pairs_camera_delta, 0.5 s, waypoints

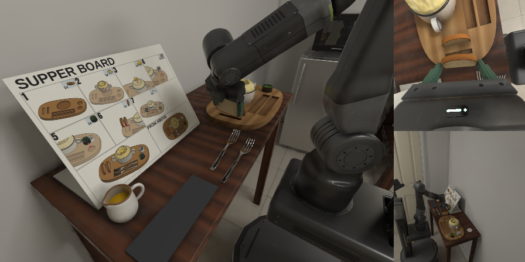R 104 -82 651, 22 51 83, 77 43 -47, 85. Base. Camera 365, -2 -84 -54

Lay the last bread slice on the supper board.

position x=+15 y=-4 z=+37 rotation rx=-4.2 ry=-1.7 rz=-8.1 grip=-6
